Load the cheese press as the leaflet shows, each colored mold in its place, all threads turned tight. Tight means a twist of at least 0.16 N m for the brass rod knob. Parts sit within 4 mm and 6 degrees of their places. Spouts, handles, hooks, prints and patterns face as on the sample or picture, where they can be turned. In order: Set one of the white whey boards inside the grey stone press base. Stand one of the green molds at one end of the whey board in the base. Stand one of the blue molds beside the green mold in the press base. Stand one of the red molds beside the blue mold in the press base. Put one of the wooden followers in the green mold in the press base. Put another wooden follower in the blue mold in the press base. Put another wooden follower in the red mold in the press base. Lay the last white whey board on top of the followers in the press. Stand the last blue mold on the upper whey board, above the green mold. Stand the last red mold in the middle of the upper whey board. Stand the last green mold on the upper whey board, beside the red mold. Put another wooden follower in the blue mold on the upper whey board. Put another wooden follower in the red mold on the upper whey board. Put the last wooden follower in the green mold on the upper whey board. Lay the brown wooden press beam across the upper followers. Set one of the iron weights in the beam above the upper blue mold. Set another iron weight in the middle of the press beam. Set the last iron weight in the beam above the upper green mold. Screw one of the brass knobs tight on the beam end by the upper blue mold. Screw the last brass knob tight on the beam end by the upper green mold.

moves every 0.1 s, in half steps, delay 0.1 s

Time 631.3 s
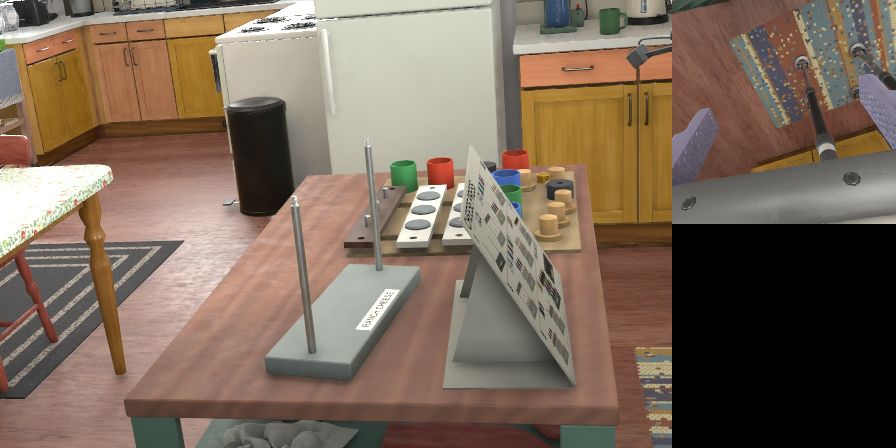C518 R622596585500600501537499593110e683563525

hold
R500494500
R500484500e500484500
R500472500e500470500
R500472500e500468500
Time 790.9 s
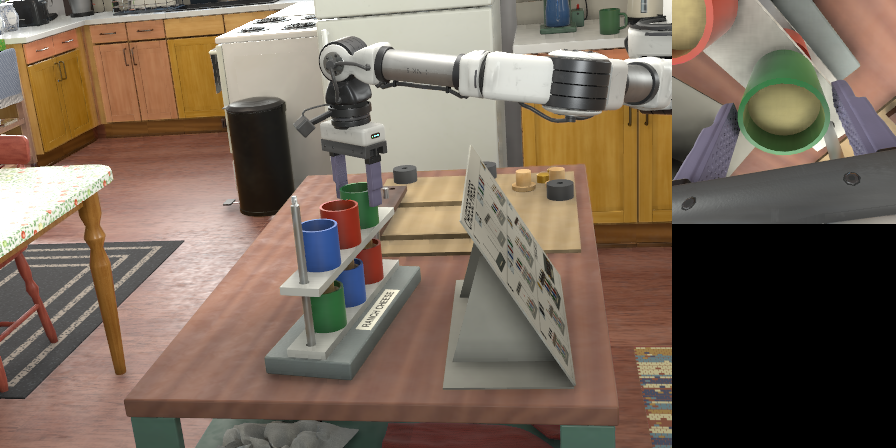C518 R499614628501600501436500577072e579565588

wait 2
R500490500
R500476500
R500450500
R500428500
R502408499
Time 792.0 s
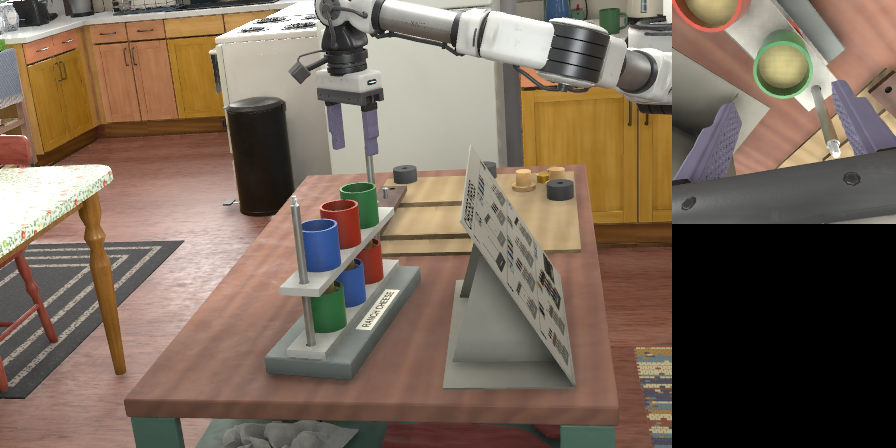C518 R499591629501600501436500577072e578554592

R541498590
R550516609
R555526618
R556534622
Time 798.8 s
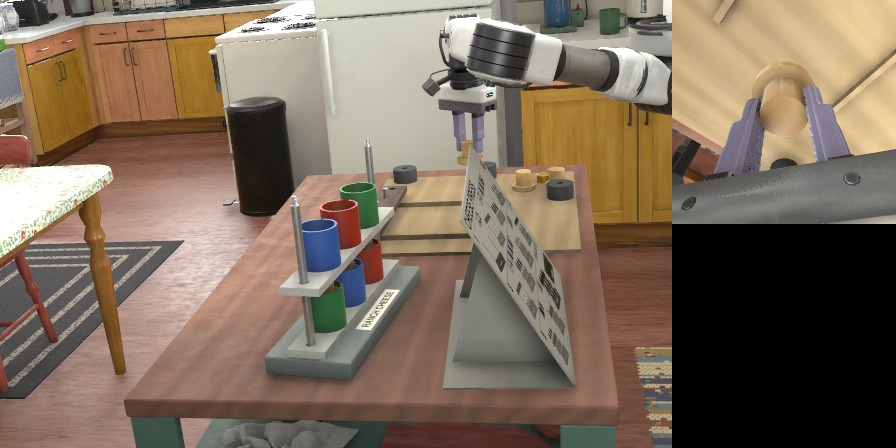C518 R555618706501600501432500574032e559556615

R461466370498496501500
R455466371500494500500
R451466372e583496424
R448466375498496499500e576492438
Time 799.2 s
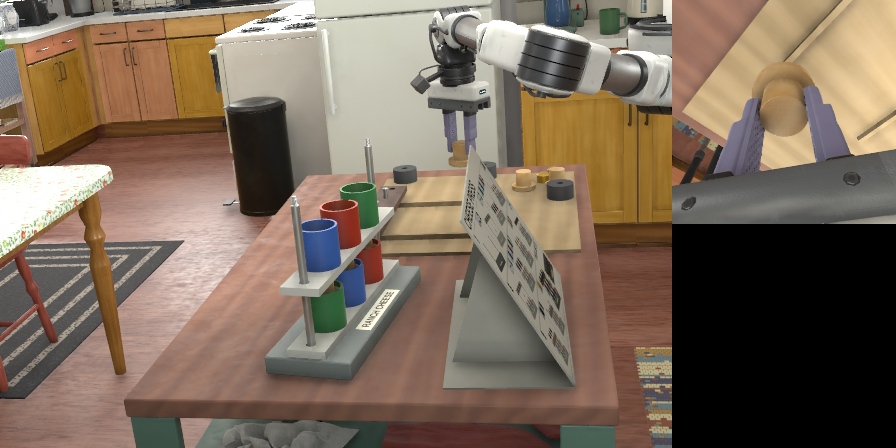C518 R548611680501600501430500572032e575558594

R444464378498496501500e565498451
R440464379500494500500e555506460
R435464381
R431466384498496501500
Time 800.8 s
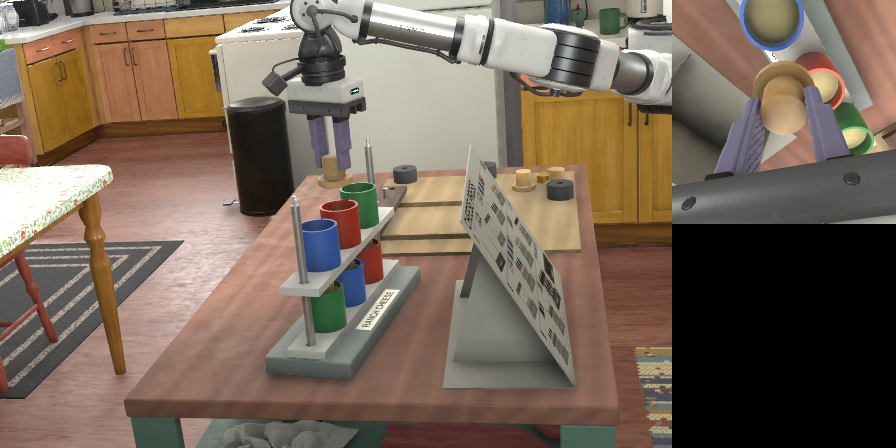C518 R490590593502600502424500565032e574557595

R472548472
R487536489
R495520497
hold
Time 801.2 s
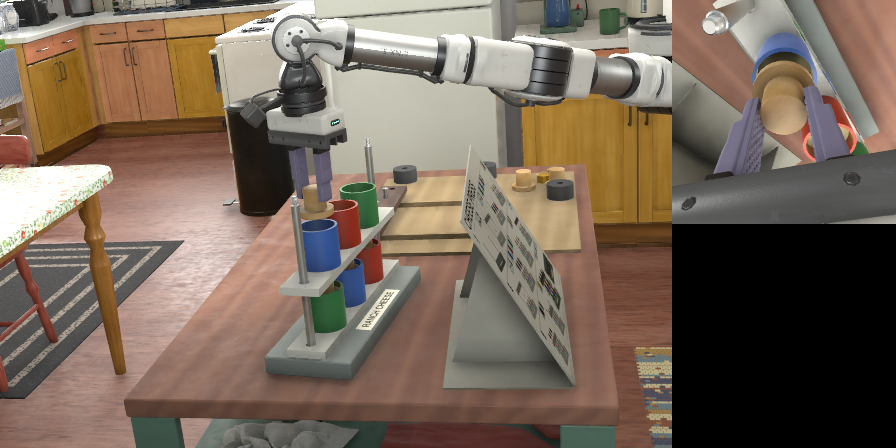C518 R482599584501600502424500565032e568561600

hold
hold
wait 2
R498504501
R498508501
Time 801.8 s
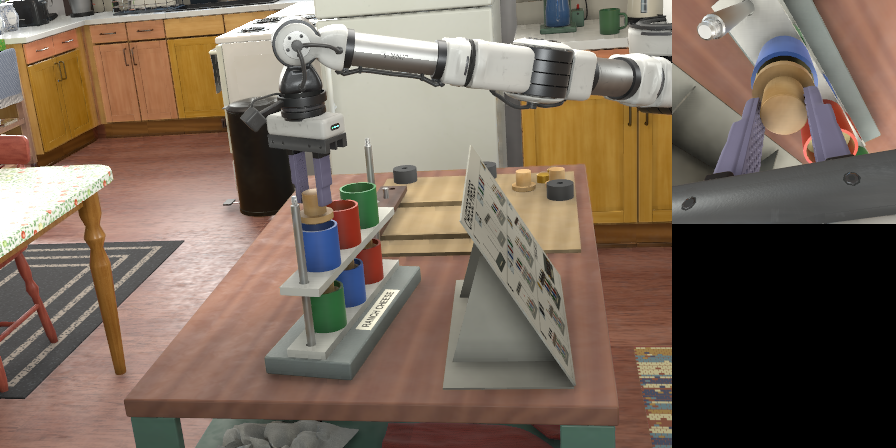C518 R482600584501600501424500565032e568561599

R498512501498500501500
R500512500
R500512500
R500510500
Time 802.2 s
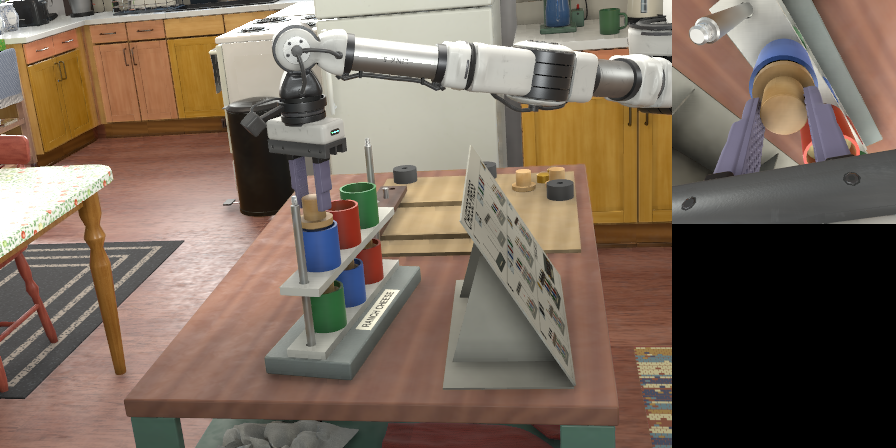C518 R482602584501600501424500565032e568562599

R501510502
R501512502
R500512500
R499510498
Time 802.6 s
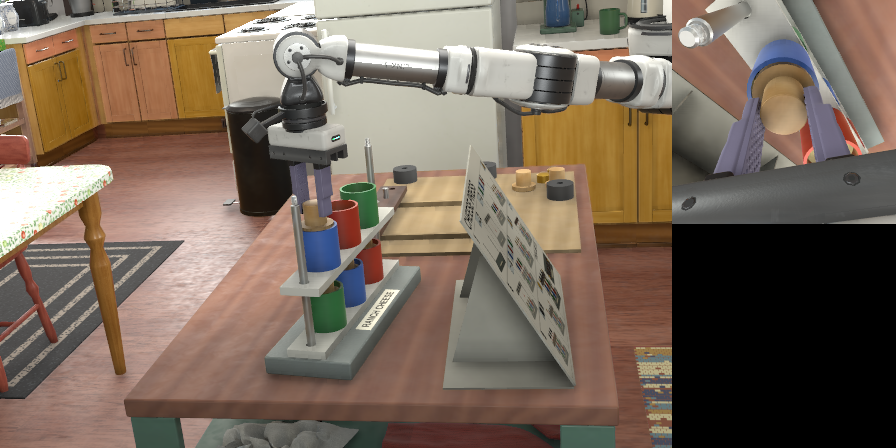C518 R482605584501600501424500565032e569563598

R500510500
R500510500
R500512500
R500512500
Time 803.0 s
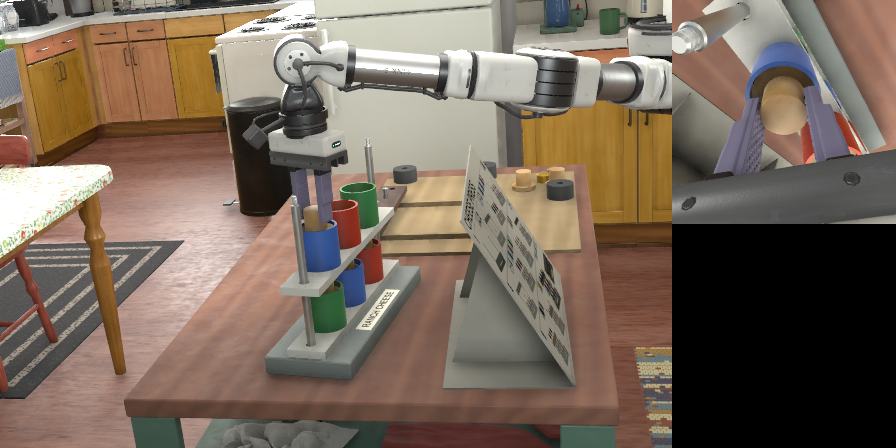C518 R482607584501600501424500565032e569564597

hold
hold
R500500500
hold
hold
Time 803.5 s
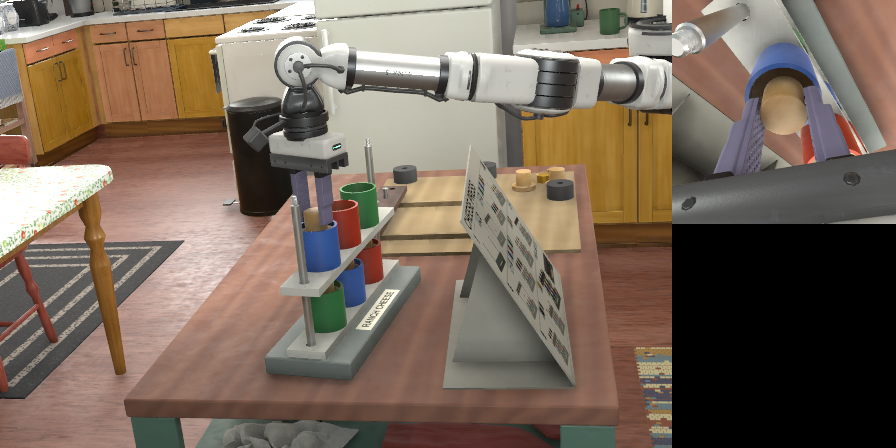C518 R482607584501600501424500565032e569565597

hold
R500500500500500500519
hold
hold
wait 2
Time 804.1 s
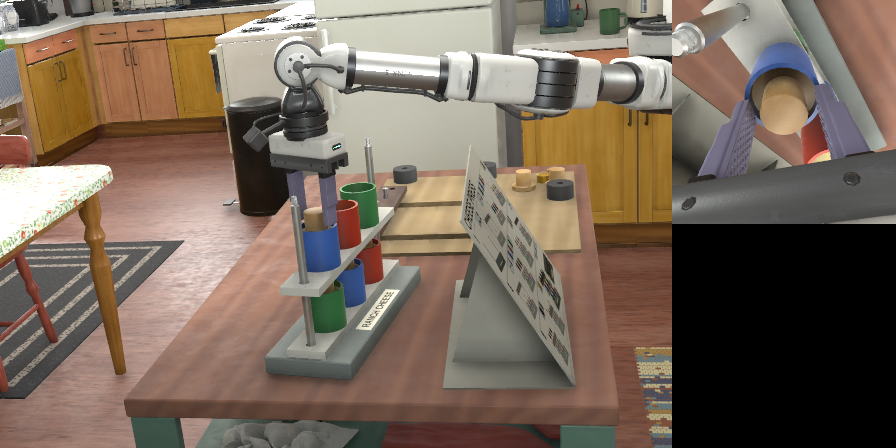C518 R482607584501600501424500565051e569565597

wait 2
R500494500
R502484499
R503460503
R506434507
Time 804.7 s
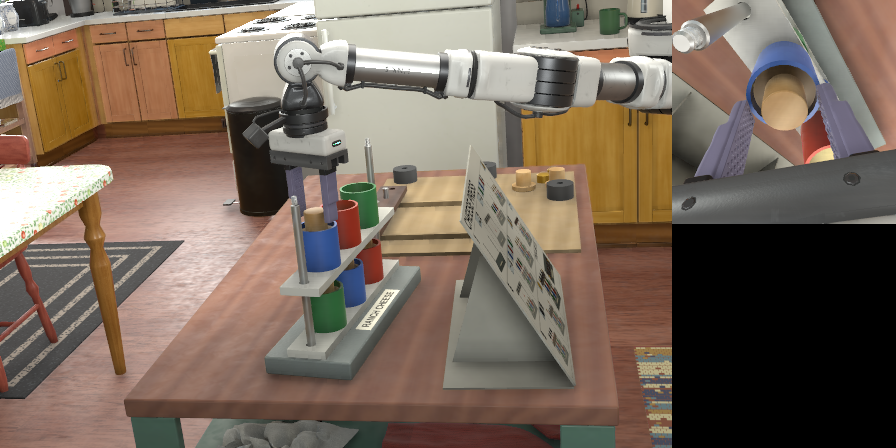C518 R482605584501600501424500565051e569564597

R519414524
R537410544
R556424570
R572448590
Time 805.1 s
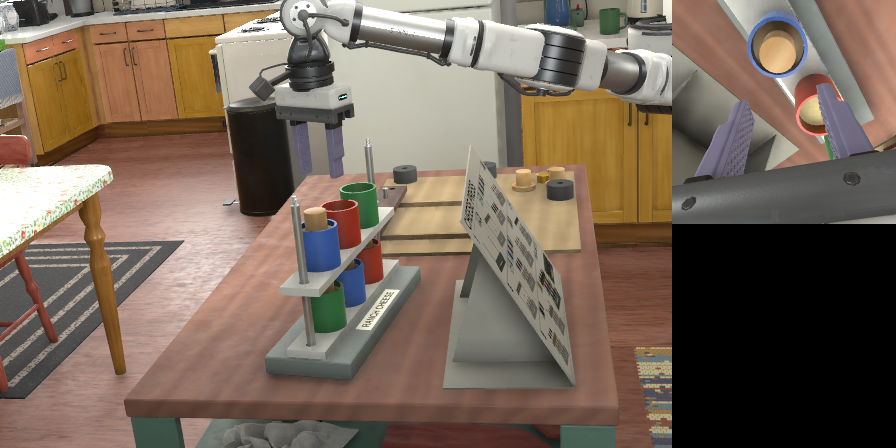C518 R487589590500600500424500565051e572556597

R583476606
R588494611
R588510611
R588522611
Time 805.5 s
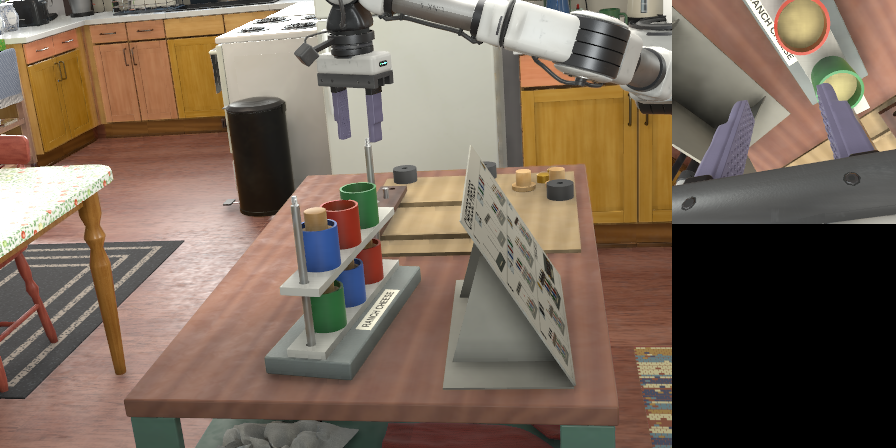C518 R504584610500600500424500565051e584552587

R586530611
R586532611
R584532612501500498500
R583534614
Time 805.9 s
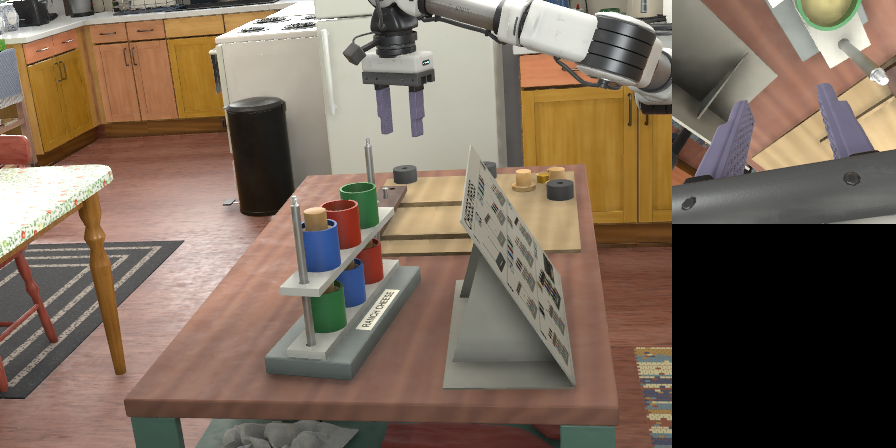C518 R521589632500600500424500565051e592553582

R581534617
R579534617
R578534620
R574534621e461482533
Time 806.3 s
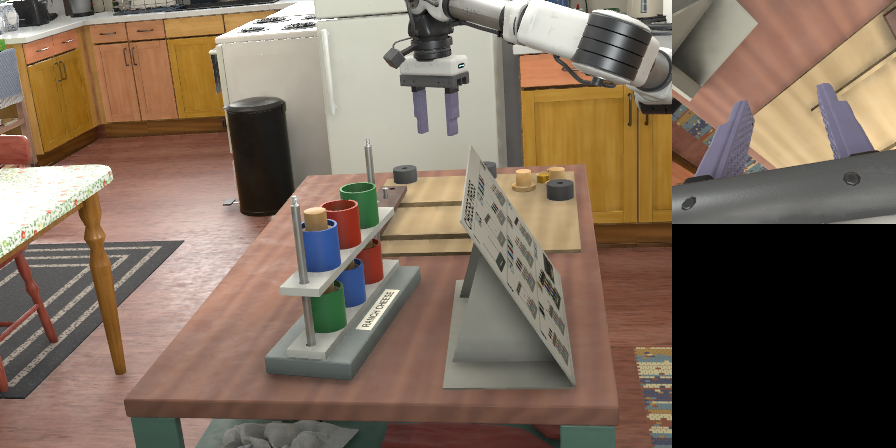C518 R537595655501600499424501565051e590553583

R572532621e454476544
R572532621e440486554
R571534624e420512563
R568534627e414510579
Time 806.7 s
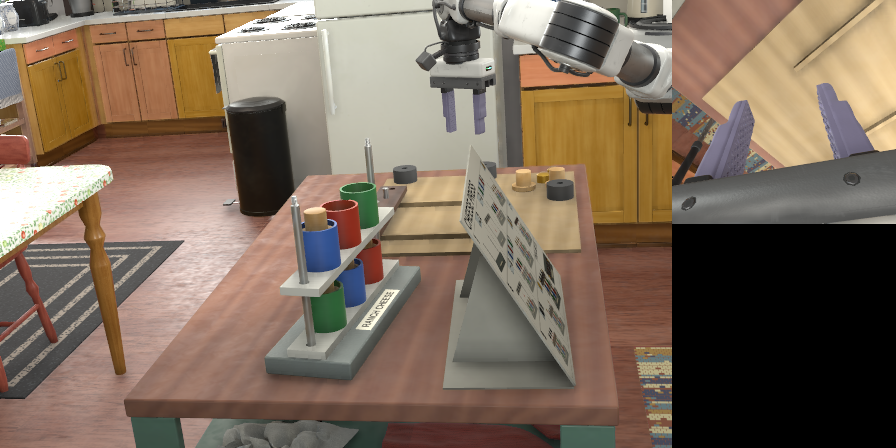C518 R552602678501600499424501565051e581549592

R564532628e412510596
R563530626e412514613
R564532628e421508621
R561534626e432506632
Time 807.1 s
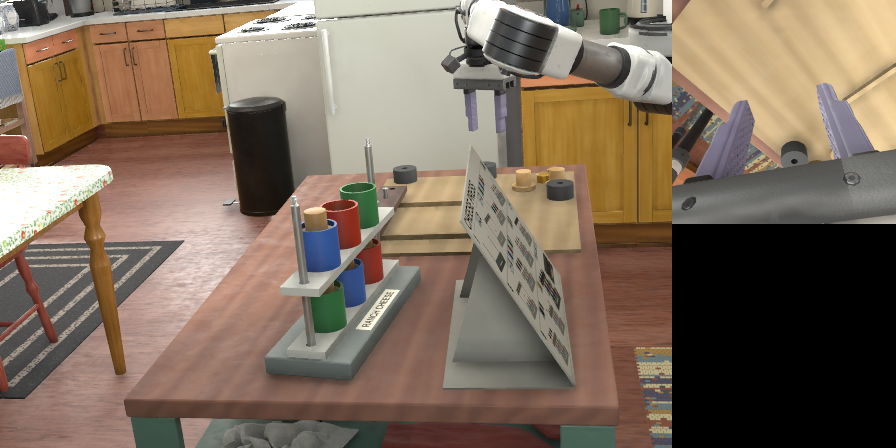C518 R565608703501600499424502565051e563551611

R559536625e436524640
R557538625e448528645
R557542625e465518646
R556548622
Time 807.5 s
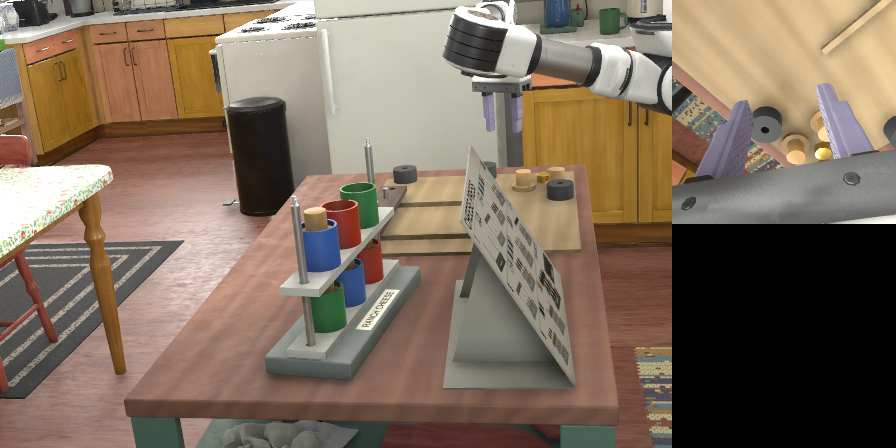C518 R577616728502600499424502565051e551554639

R552556616502500501500
R548566609
R538572587
R527574561
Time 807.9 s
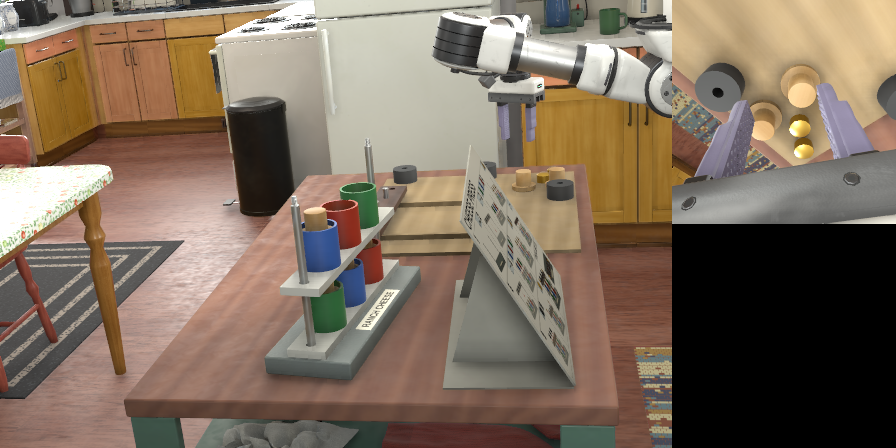C518 R588627750501600499424502565051e549558667

R511562534
R504544515
R499524504
hold
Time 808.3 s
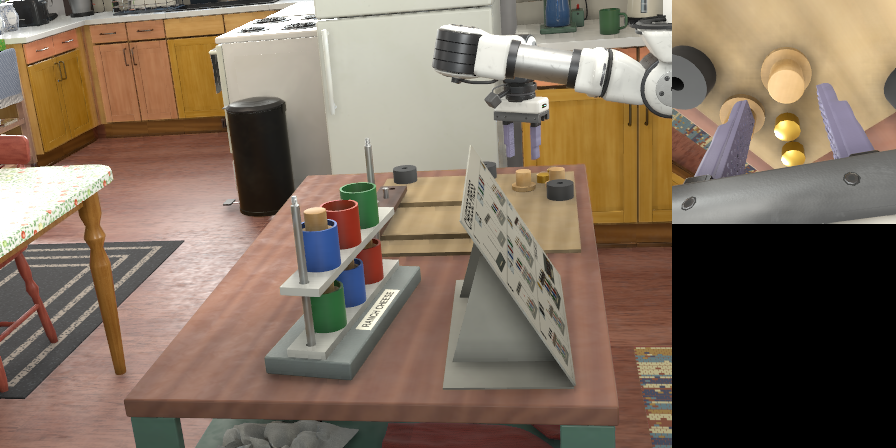C518 R591639757501600499424502565051e549564678

hold
hold
R500500500
hold
R501500502
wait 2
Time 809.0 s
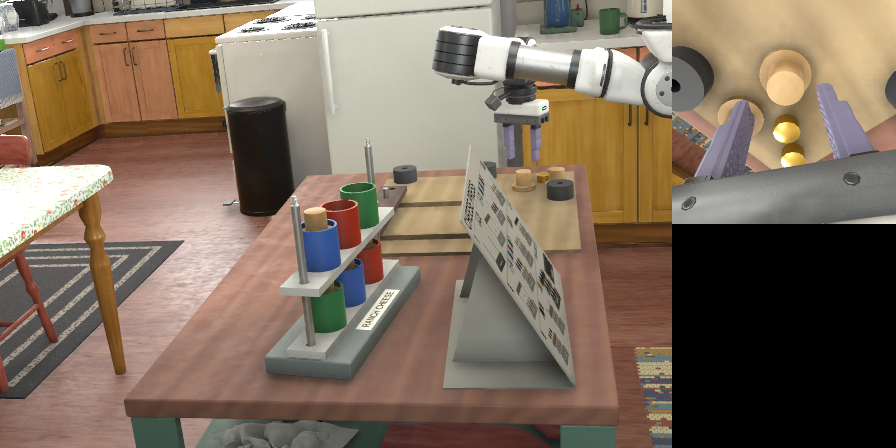C518 R591639757501600500424501565051e549564678

hold
R500506500
R500516500
R500530500
R500538500
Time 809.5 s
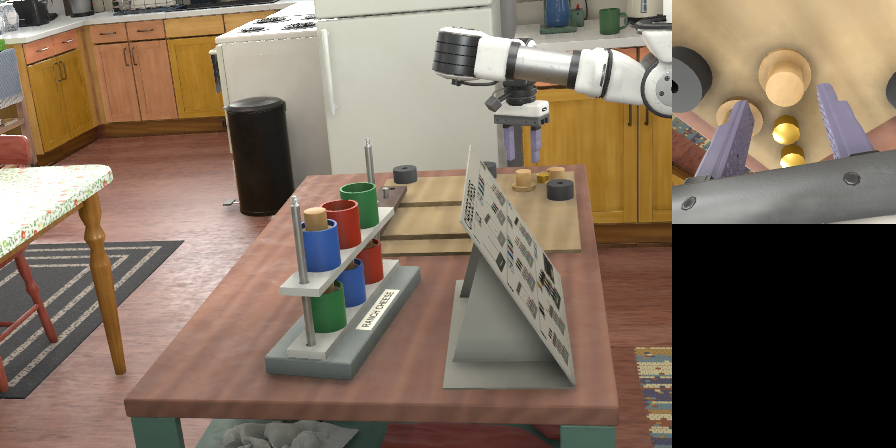C518 R591641757501600500424501565051e549565679

R498542501
R500538500
R500528500
R500518500
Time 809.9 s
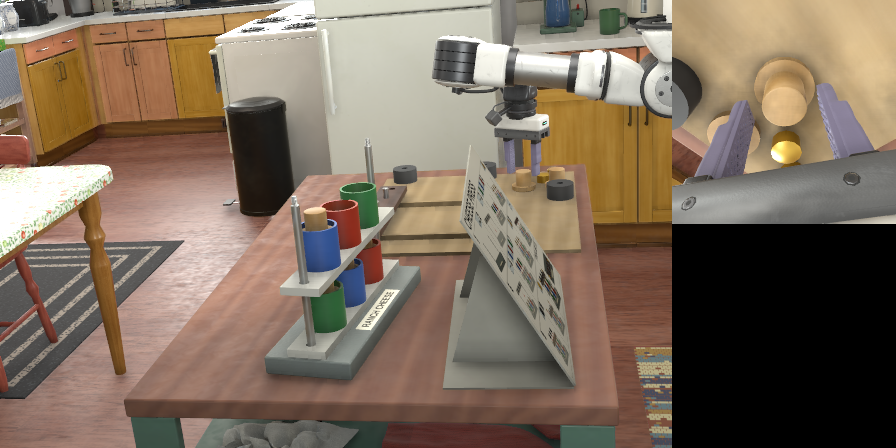C518 R591648757502600499424502565051e549569680

hold
hold
hold
R500500500500500500479
hold
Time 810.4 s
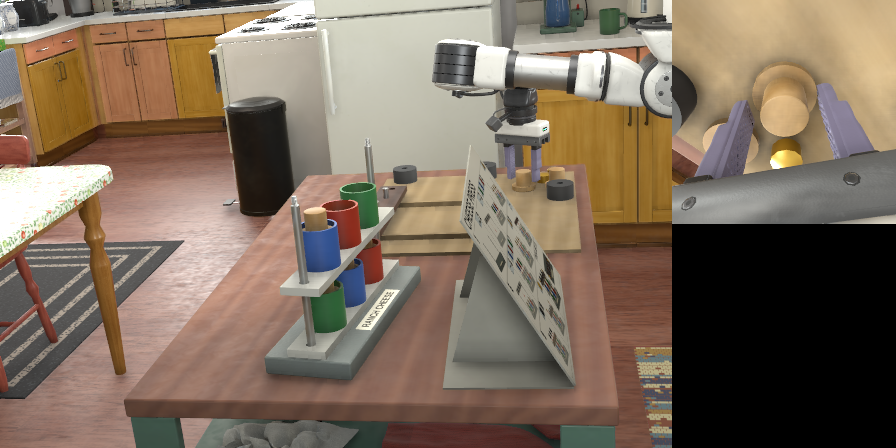C518 R591651757501600500424501565051e548570680

hold
hold
hold
hold
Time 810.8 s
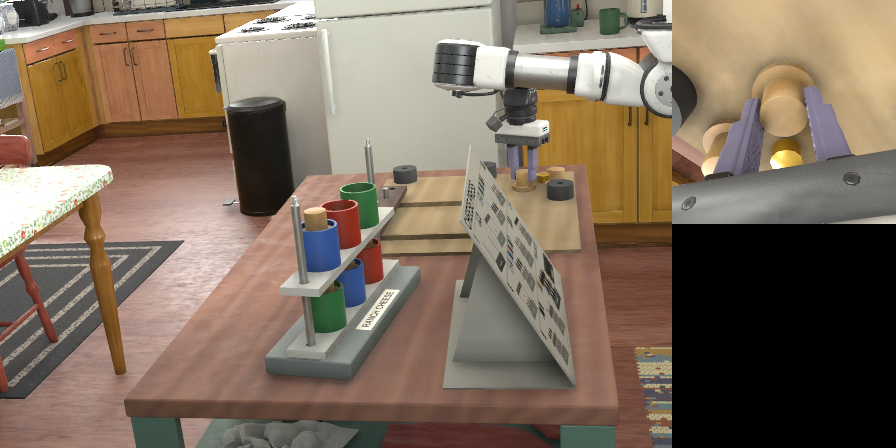C518 R591651757501600499424501565032e548570680

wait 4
R500498500
R500490500
R499474498
R494452487
R486434473
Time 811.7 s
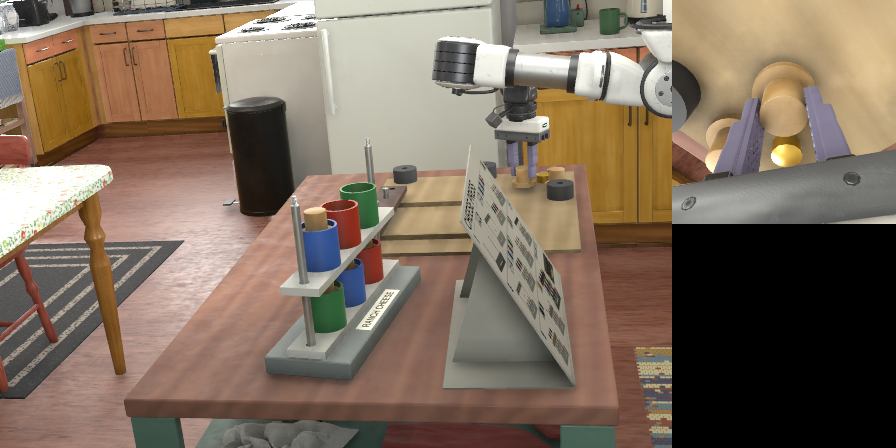C518 R591647757502600500424501565032e548569680

R472424441
R460424415
R450432393
R446440386
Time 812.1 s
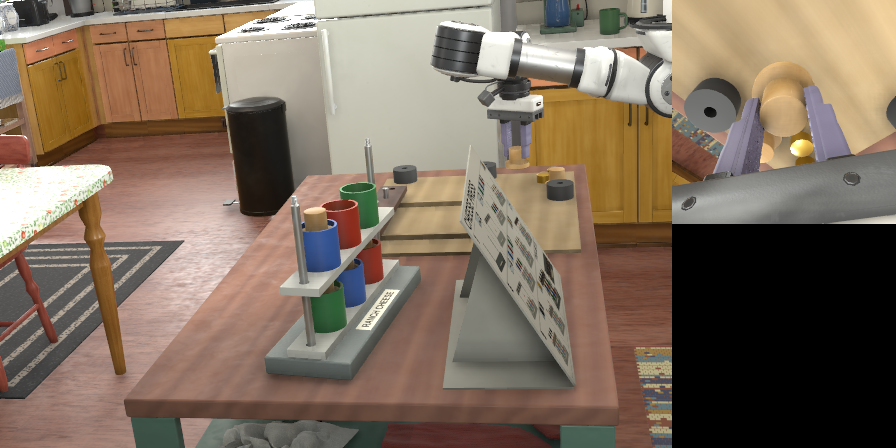C518 R584632744501600500424501565032e548561666

R443448381
R442454379e526494352
R441458375
R441460375
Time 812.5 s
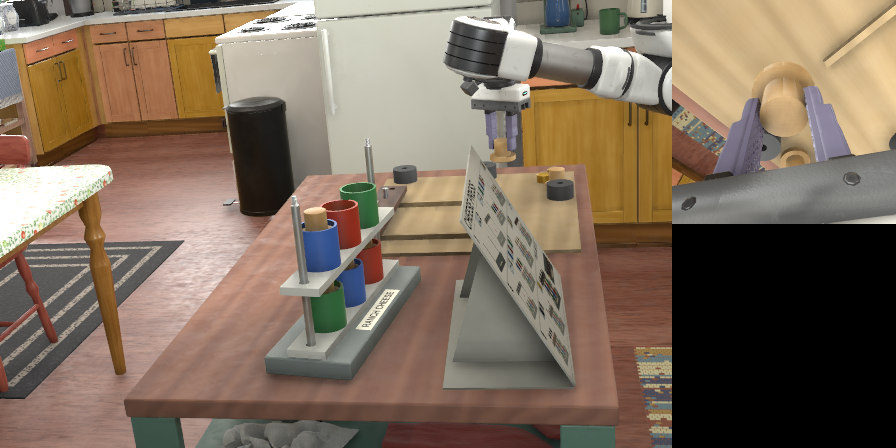C518 R573622721501600501424500565032e550556637

R439462376
R436462379
R434462379
R430460380
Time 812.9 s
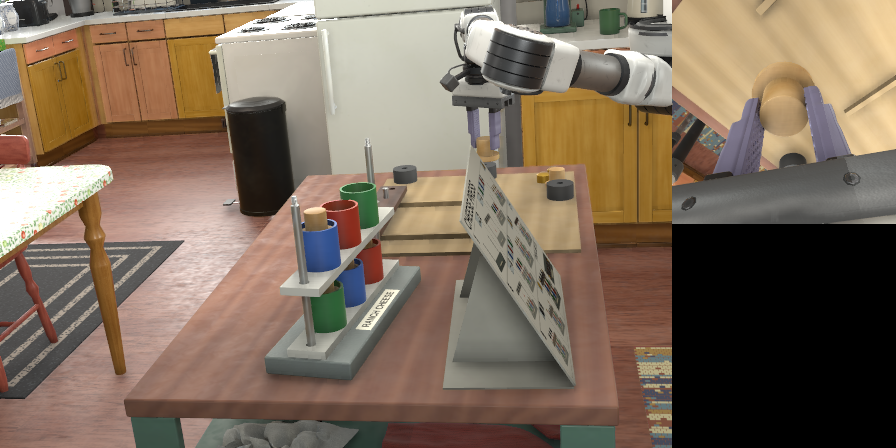C518 R561614696501600501424500565032e562558609

R429460383
R425460384
R423462386
R422462387e559480459
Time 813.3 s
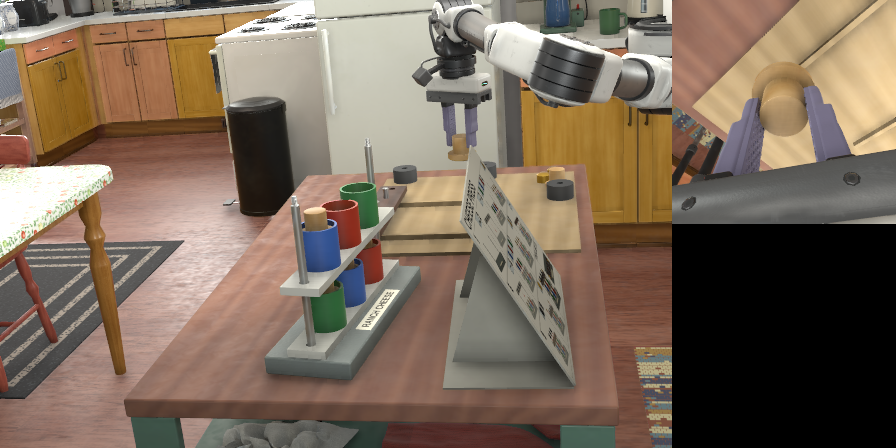C518 R546606673501600501424500565032e576560591

R418460390e550470472
R416458390e537478482
R415462393
R413462393
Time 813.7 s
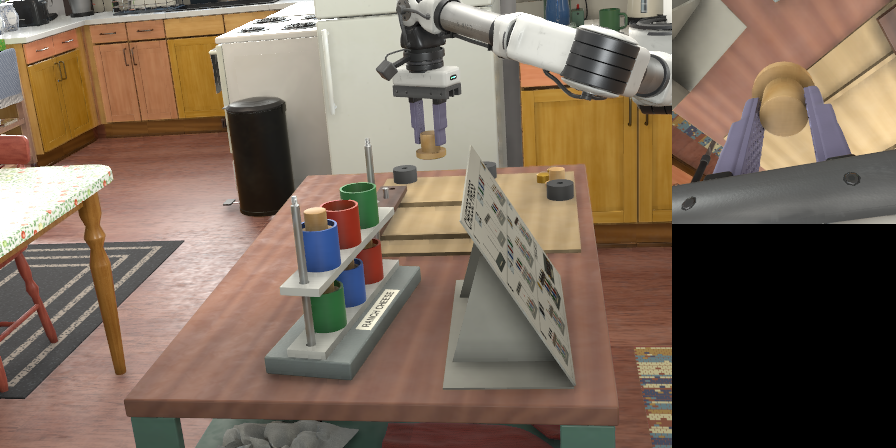C518 R530598651501600501424500565032e586557584

R412464396e504472507
R410464396e496464516
R407470395e483476521
R407478395e469498523
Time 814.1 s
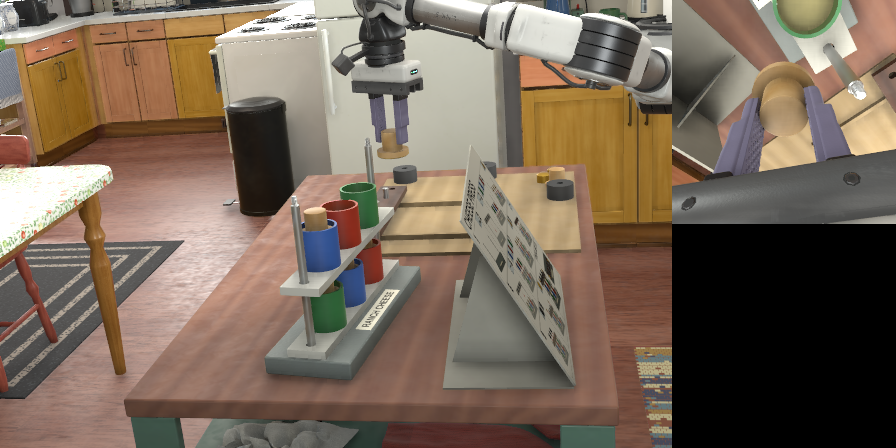C518 R512591630501600501424500565032e587553585

R410496398e461508525
R417512407e458512528
R434536427
R453552450
